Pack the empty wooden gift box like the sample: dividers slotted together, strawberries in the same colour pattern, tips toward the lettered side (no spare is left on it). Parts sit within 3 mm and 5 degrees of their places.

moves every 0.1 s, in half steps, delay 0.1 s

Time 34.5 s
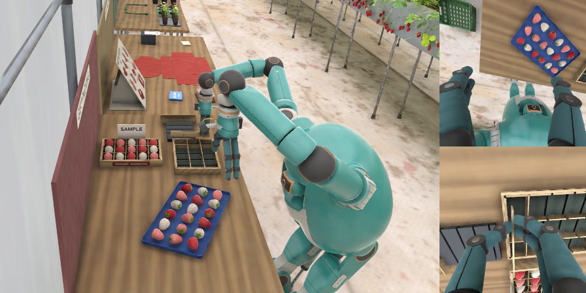C530 R502738692500600493514493401000t500493645i512508646m488507647e571667720 L516669525500600500468500595126t500575645i512426647m488426647e572646489

R522510438
R510514466497500500500
R505512487
R502504496497500500500
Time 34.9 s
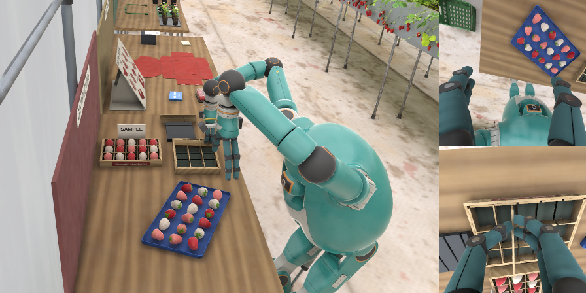C530 R507740678500600490513490401000t500493645i512508646m488507647e570667720 L516669525500600500468500595126t500575645i512426647m488426647e572646489

hold
hold
R500504493503496500500
R501508484506494501500
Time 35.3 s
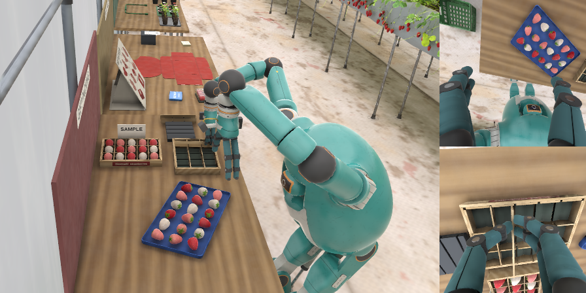C530 R507740678501599489513489401000t500493645i512508646m488507647e570667720 L516669525500600500468500595126t500575645i512426647m488426647e572646489

R501510487504496499500
R501510494502498499500
R500510497
R500508500
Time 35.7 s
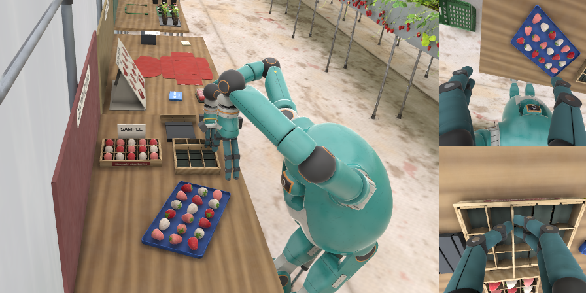C530 R507742675501600492516492402000t500493645i512508646m488507647e568668720 L516669525500600500468500595126t500575645i512426647m488426647e572646489

R500506500
R500502500
hold
hold
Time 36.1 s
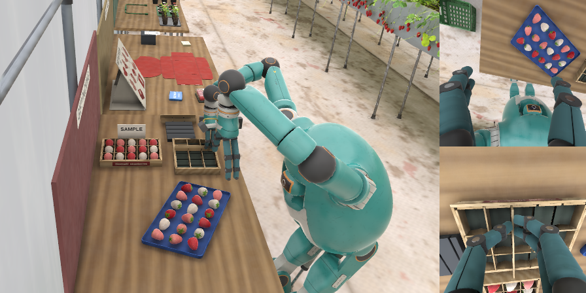C530 R507743675501600492516492402000t500493645i512508646m488507647e567668720 L516669525500600500468500595126t500575645i512426647m488426647e572646489

R500512500
R500522500
R500524500
R501522502
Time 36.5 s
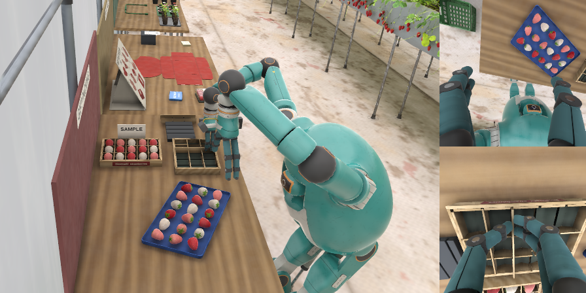C530 R507746675501600492516492402000t500493645i512508646m488507647e567668720 L516669525500600500468500595126t500575645i512426647m488426647e572646489

hold
R502504499
hold
hold
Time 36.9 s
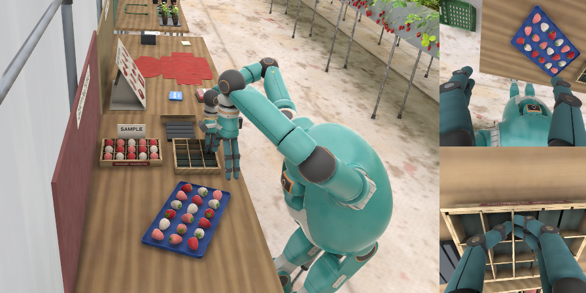C530 R507749675501600492516492402000t500493645i512508646m488507647e566668720 L516669525500600500468500595126t500575645i512426647m488426647e572646489

Rt500511495i500491496m500490496
Rt500504499i500497499m500496499
Rt500499500i500501500m500501500
R498500501t500498500i500502500m500502500
Rt500497499i500503499m500503499
R500500500t500496500i500504500m500504500
Rt500488500i500512500m500512500
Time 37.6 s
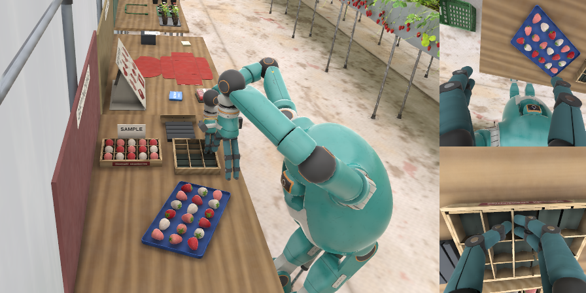C530 R507749675501600492516492402003t500490645i512510646m488509647e566668720 L516669525500600500468500595126t500575645i512426647m488426647e572646489

Ri500510500m500511500
Ri500507500
hold
R500496500
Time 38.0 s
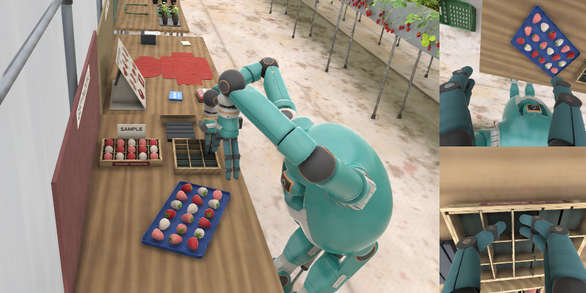C530 R507749675501600492516492402024t500479646i512520646m488520647e566668720 L516669525500600500468500595126t500575645i512426647m488426647e572646489

R500480500
R500462503
R493452522503500500500
R487454544
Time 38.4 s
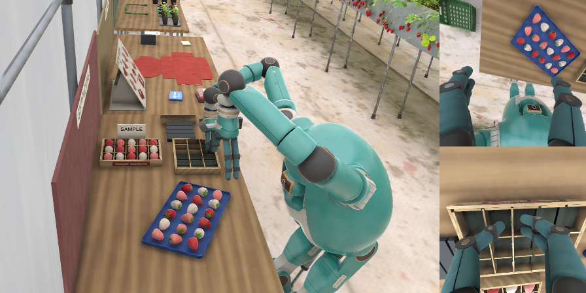C530 R507744675501600492516492402026t500478645i512521646m488521647e567667720 L516669525500600500468500595126t500575645i512426647m488426647e572646489

R474472574503500500500e517502503
R466490602503500500500e512504504
R464500616504500499500e502504503
R463502621
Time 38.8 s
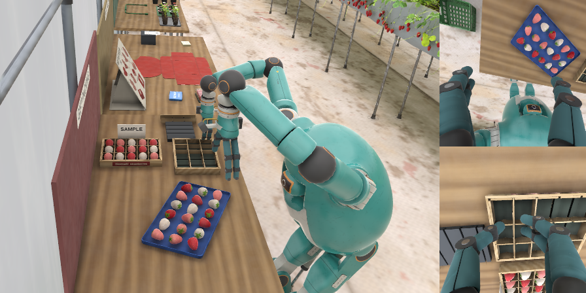C530 R502738691501600494516494402026t500478645i512521646m488521647e571667720 L516669525500600500468500595126t500575645i512426647m488426647e572646489

R463502621506500501500
R462502620
R462502620506500501500
R462504620506500501500
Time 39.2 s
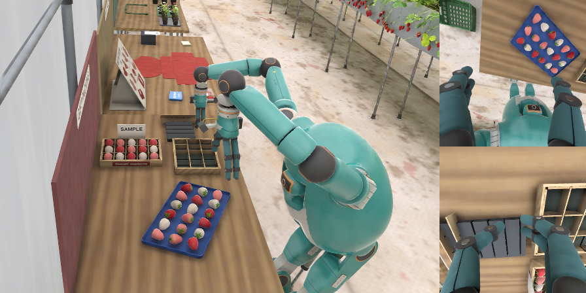C530 R494738717501600496516496401026t500478645i512521646m488521647e567668720 L516669525500600500468500595126t500575645i512426647m488426647e572646489

R462504617506500501500
R465504607
R476514573
R486522539503500500500
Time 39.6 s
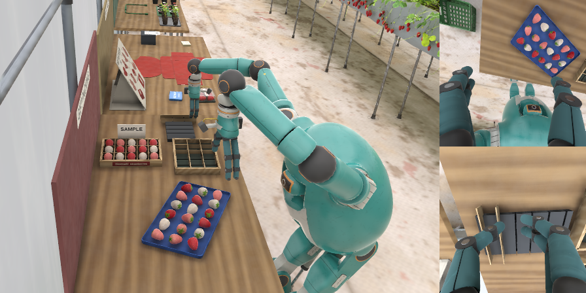C530 R486739743500600498516498401026t500478645i512521646m488521647e556672719 L516669525500600500468500595126t500575645i512426647m488426647e572646489

R493516515
R500506503503500500500
hold
hold
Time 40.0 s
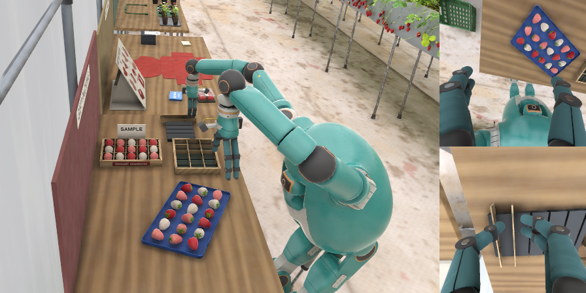C530 R484742748500600500516500401026t500478645i512521646m488521647e552674718 L516669525500600500468500595126t500575645i512426647m488426647e572646489

R497516500t500504500i500497500m500495500
R497530500t500505500i500496500
R500534500t500505500i500496500m500494500
R500528500t500505500i500496500m500494500
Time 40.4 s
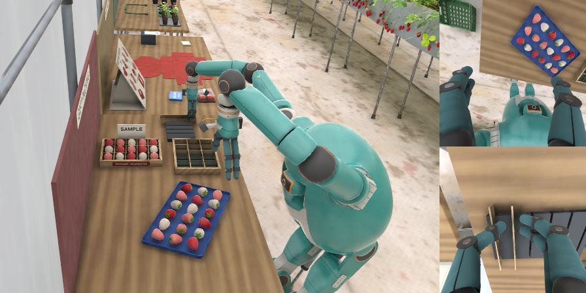C530 R484745748500600500516500401021t500481645i512519646m488518647e551674718 L516669525500600500468500595126t500575645i512426647m488426647e572646489

R500514500t500505500i500496500m500494500
Rt500505500i500496500m500494500
Rt500505500i500496500m500494500
R502500499t500505500i500496500m500494500
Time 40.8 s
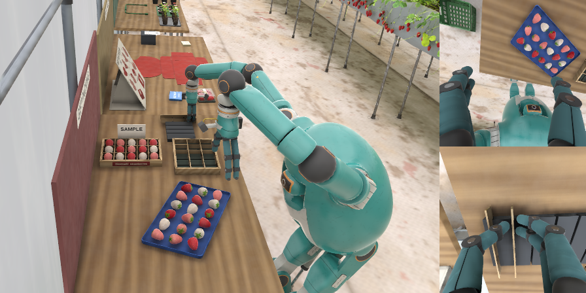C530 R484749748500600500516500401009t500487645i512514646m488511647e550675718 L516669525500600500468500595126t500575645i512426647m488426647e572646489

Rt500505500i500496500m500494499
Rt500501500i500495500m500499499
Ri500495500
R498498501t500499499i500495500
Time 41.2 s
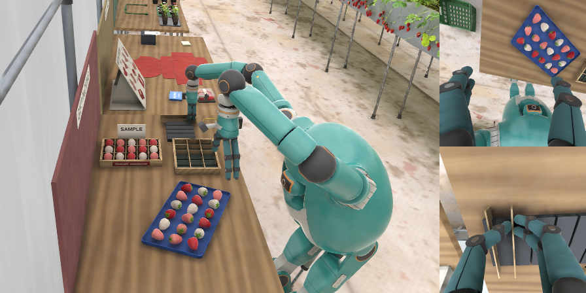C530 R484749748500600500516500401001t500490646i512510646m488508647e551674718 L516669525500600500468500595126t500575645i512426647m488426647e572646489

R498480501t500504498i500499499m500497499
R500462497t500511495i500496497m500492497
R505452487t500517492i500491495m500488495
R510454466t500516492i500489495m500487494
